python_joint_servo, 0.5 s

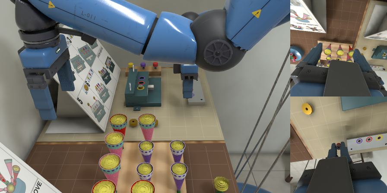R joints -18 -15 107 1 -91 14, 325 -132 858, 0 1 -100, 8 -100 -1, 15. L joints -3 29 84 0 -113 3, 595 187 1040, 0 0 -100, 0 -100 0, 94. Torso joints 805. Base. Camera 343 629 1343, 13 -83 -55, -99 -12 -5
right.servo_j([-0.318, -0.268, 1.866, 0.012, -1.597, 0.240])
right.gripper.move(0.015)
left.servo_j([-0.056, 0.512, 1.466, 0.000, -1.977, 0.056])
left.gripper.move(0.094)
torso.move(0.805)
base.move(0.000, 0.000, 0.000)

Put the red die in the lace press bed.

right.servo_j([-0.066, -0.038, 1.708, 0.004, -1.671, -0.012])
right.gripper.move(0.000)
left.servo_j([-0.056, 0.512, 1.465, 0.000, -1.977, 0.056])
